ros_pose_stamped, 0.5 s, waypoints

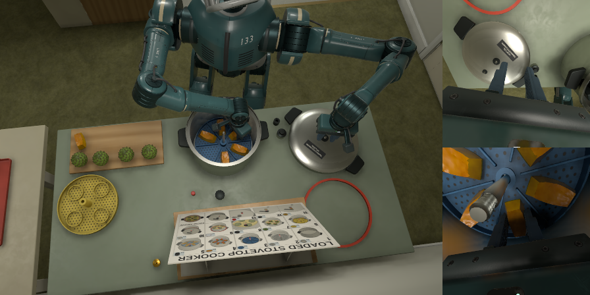R 306 66 834, 0 0 -100, -72 -70 0, 30. L 359 360 1020, 0 -1 -100, 1 -100 1, 32. Base. Camera 777 60 1962, -34 -4 -94, -13 99 1
right_pose: {position: {x: 0.3060, y: 0.0659, z: 0.8338}, orientation: {x: -0.921, y: 0.390, z: 0.002, w: 0.002}}
right_gripper: {position: 0.0296}
left_pose: {position: {x: 0.3594, y: 0.3605, z: 1.0205}, orientation: {x: 1.000, y: 0.004, z: 0.000, w: 0.003}}
left_gripper: {position: 0.0316}
base: {forward: 0.0000, left: 0.0000, turn_left: 0.000}

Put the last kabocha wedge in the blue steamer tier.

right_pose: {position: {x: 0.3060, y: 0.0658, z: 0.8522}, orientation: {x: -0.921, y: 0.390, z: 0.002, w: 0.002}}
right_gripper: {position: 0.0446}
left_pose: {position: {x: 0.3593, y: 0.3605, z: 1.0202}, orientation: {x: 1.000, y: 0.004, z: 0.000, w: 0.004}}
base: {forward: 0.0000, left: 0.0002, turn_left: 0.000}
